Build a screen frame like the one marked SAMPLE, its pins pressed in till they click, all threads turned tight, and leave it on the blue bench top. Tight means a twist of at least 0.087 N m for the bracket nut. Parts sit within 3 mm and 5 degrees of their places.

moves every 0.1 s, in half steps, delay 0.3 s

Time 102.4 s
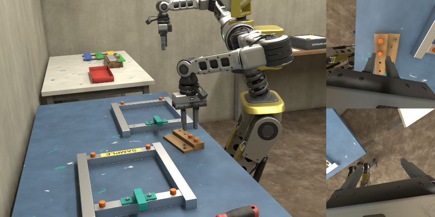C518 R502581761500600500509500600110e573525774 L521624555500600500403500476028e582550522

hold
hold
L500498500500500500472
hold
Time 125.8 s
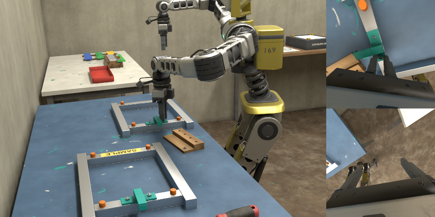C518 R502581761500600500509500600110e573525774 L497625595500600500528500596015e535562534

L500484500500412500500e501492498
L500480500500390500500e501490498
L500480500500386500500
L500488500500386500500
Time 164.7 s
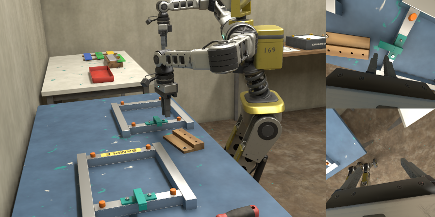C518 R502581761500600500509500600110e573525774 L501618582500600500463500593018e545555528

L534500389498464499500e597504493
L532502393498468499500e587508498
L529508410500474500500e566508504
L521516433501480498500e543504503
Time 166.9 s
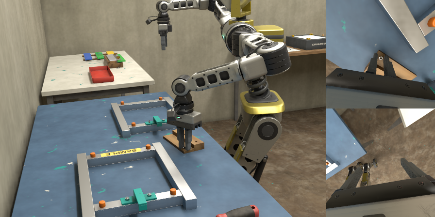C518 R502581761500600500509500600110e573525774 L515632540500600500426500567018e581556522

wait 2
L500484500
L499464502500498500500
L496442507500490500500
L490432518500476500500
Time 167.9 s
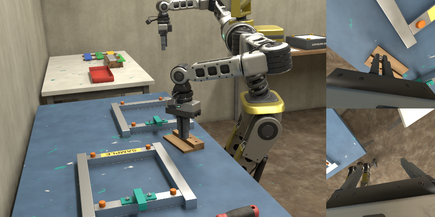C518 R502581761500600500509500600110e573525774 L514621542500600500420500560009e582555522

L455502574502394501500
L455500576500392500500
L455500576500392500500
Re500500500 L457500576500392500500e417492522
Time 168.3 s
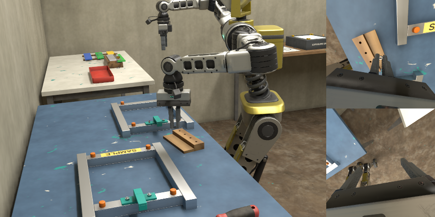C518 R502581761500600500509500600110e573525774 L505618556500600500400500495009e566555522

L455500576502392501500e419488529
L453498573499392502500
L458500571500396500500
L462500566500404500500
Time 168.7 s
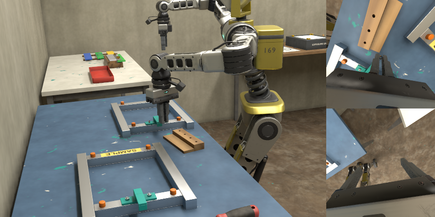C518 R502581761500600500509500600110e573525774 L496618572500600500433500426009e548554527

L468500553500422500500
L476500541499440502500
L485506527501462503500
L491512514502480501500
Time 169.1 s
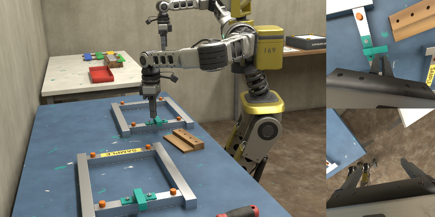C518 R502581761500600500509500600110e573525774 L487618587501600500499500400009e533554535

L497510503
L500504500500498500500
hold
L500500500
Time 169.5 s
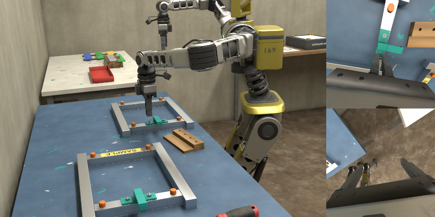C518 R502581761500600500509500600110e573525774 L484620592500600500523500403009e530555537

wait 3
L500510500
L500518500
L500522500
L500518500
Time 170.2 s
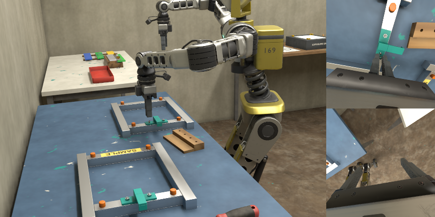C518 R502581761500600500509500600110e573525774 L484620592500600500523500403009e530555537

L500514500
L498510499
L498506499
hold
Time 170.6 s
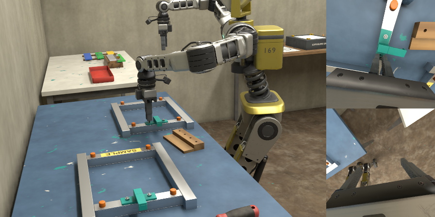C518 R502581761500600500509500600110e573525774 L484624592500600500523500403009e530556538

L500504500
Le497492501
hold
hold
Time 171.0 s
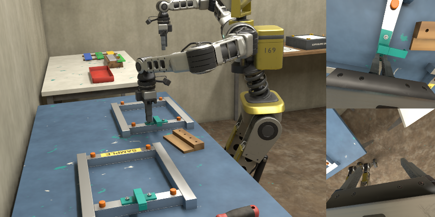C518 R502581761500600500509500600110e573525774 L484625592500600500523500403009e529556538

L500502500500544500500
L500500500500590500500
L500500500500610500500
L500500500500610500500
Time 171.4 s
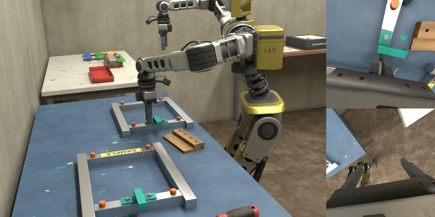C518 R502581761500600500509500600110e573525774 L484625592500600500512500401009e529555538

L499500502500610500500
L499500502500610500500e497494501
L500500500500612500500
L500500500500612500500
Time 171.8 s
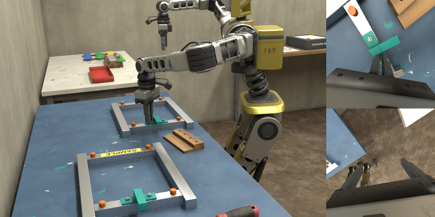C518 R502581761500600500509500600110e573525774 L484625592500600500437500423009e529556538

L499500502500610500500
L499500502500610500500
L499500502500612500500e498494499
L500500500502612501500
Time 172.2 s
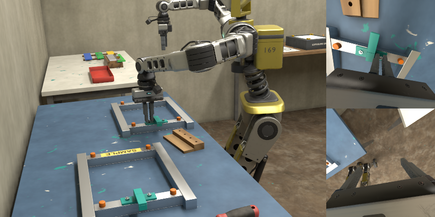C518 R502581761500600500509500600110e573525774 L484625592500600500400500493009e529555538

L500500500500610500500
L500500500500610500500
L502500501500612500500
L502500501500612500500e498494499
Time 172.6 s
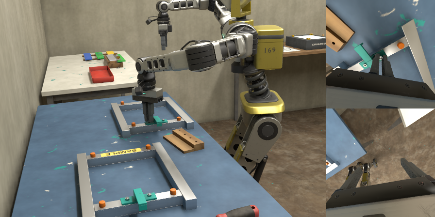C518 R502581761500600500509500600110e573525774 L484625592500600500427500568009e529555538

L500500500500610500500
L500500500500602500500
L500500500500566500500
hold
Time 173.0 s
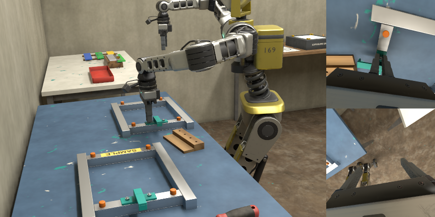C518 R502581761500600500509500600110e573525774 L484625592500600500489500599009e529555538

L500500500500504500500
hold
L500500500500500500510
L500500500500500500506
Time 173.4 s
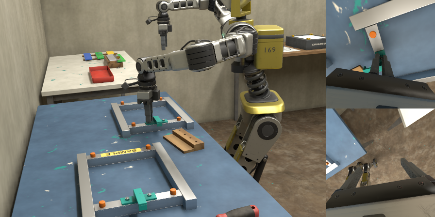C518 R502581761500600500509500600110e573525774 L484625592500600500528500596009e529554538

L500498500500492500500
L500492500500452500500
L500484500500412500500
Re500502500 L500480500500390500500e503490499
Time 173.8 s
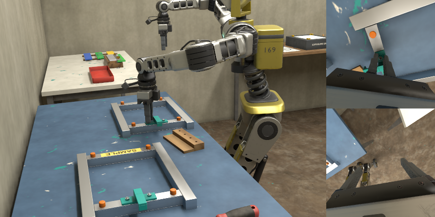C518 R502581761500600500509500600110e573525774 L484625592500600500526500596015e529554538

L500480500500386500500e503490497
L498488499500386500500e500496500
L500496500500386500500e500500500
L500500500500386500500
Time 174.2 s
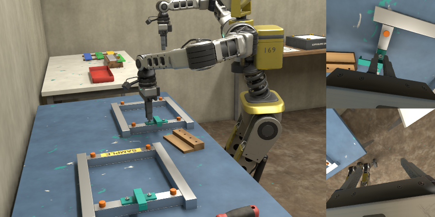C518 R502581761500600500509500600110e573525774 L484621592500600500455500590015e530553538

L500500500500386500500
L500500500500386500500e503498499
L500500500500386500500
L500500500500386500500
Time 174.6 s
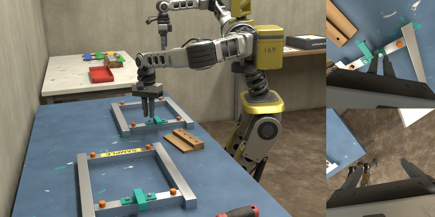C518 R502581761500600500509500600110e573525774 L484620592500600500407500537015e530553538

L500500500500386500500
L500500500500386500500e499496502
L500500500500386500500
L500500500500386500500
